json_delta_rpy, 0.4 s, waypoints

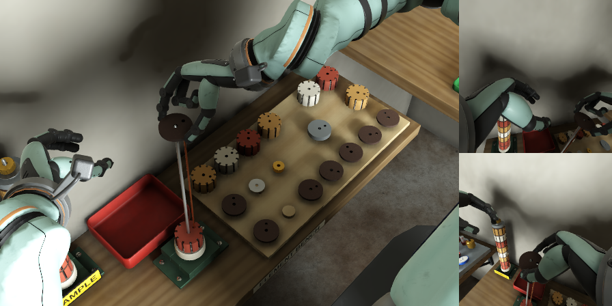R 453 59 341, 1 63 -78, 100 0 1, 24, tips 13 15 105, 13 65 105, 5 38 52. L 469 181 380, 8 -81 -57, -100 -9 -1, 40, tips 13 -13 104, 18 -65 105, 4 -66 105. Base. Camera 32 378 949, 44 -43 -79, -71 -70 -2

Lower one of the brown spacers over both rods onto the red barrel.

{"right": {"position": {"x": 1.2, "y": 0.1, "z": -137.9}, "grip": 0.11, "thumb": {"thumb_x": 1.4, "thumb_y": 16.9, "thumb_z": -3.2}, "index": {"index_x": 1.3, "index_y": -16.7, "index_z": -3.1}, "middle": {"middle_x": 0.0, "middle_y": -0.5, "middle_z": 0.7}}, "left": {"position": {"x": -0.2, "y": -0.2, "z": 0.1}, "grip": 0.50, "thumb": {"thumb_x": -0.5, "thumb_y": 0.6, "thumb_z": -0.5}, "index": {"index_x": 0.0, "index_y": -0.2, "index_z": 0.0}, "middle": {"middle_x": 0.0, "middle_y": -0.2, "middle_z": 0.0}}, "base": {"forward": -0.1, "left": 0.1, "turn_left": 0.0}}
